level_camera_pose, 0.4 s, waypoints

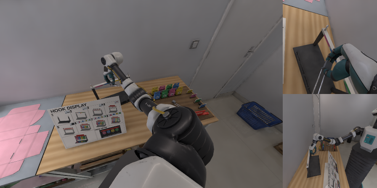R -243 489 599, 11 99 -9, -92 13 37, 22, tips 15 28 124, 23 65 125, 6 65 126, -10 43 56, -22 42 51. Base. Head -56 46. Camera 732, 0 72 69, 100 0 0
R439622400511599491408513537022t500500500i500500500m500500500r500500500l500500500 B500500500 E500500

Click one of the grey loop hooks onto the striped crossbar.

R418617402504600496435506576007t500514496i499493498m500492497l501499500
